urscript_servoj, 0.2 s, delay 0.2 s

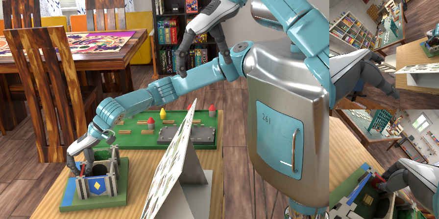R joints 72 35 -58 78 32 -78 59, 665 -280 78, 5 0 -100, 92 -39 4, 5, tips 15 36 125, 20 56 126, 3 56 125. L joints 132 24 -64 94 88 -115 69, 433 99 474, 0 0 -100, -100 0 0, 96, tips 15 12 123, 21 -106 124, 4 -106 125. Torso joints 280. Base. Camera 859 812 734, -38 -84 -40, -89 44 -8
servoj([1.2506, 0.6056, -1.0210, 1.3670, 0.5605, -1.3554, 1.0384]) # right
rq_move(241) # right
set_thumb([0.015, 0.036, 0.125]) # right
set_index([0.020, 0.056, 0.126]) # right
set_middle([0.003, 0.056, 0.125]) # right
servoj([2.2986, 0.4168, -1.1100, 1.6422, 1.5382, -2.0087, 1.2039]) # left
rq_move(0) # left
set_thumb([0.015, 0.012, 0.123]) # left
set_index([0.021, -0.106, 0.124]) # left
set_middle([0.004, -0.106, 0.125]) # left
set_torso([0.280])
set_base([0.000, 0.000, 0.0000])

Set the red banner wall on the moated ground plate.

servoj([1.2825, 0.7309, -1.0034, 1.5084, 0.6638, -1.3914, 0.9807]) # right
rq_move(189) # right
set_thumb([0.015, 0.025, 0.125]) # right
set_index([0.020, 0.069, 0.126]) # right
set_middle([0.003, 0.069, 0.125]) # right
servoj([2.3027, 0.4131, -1.1094, 1.6389, 1.5392, -2.0109, 1.2044]) # left
set_torso([0.279])
set_base([0.000, 0.000, -0.0002])
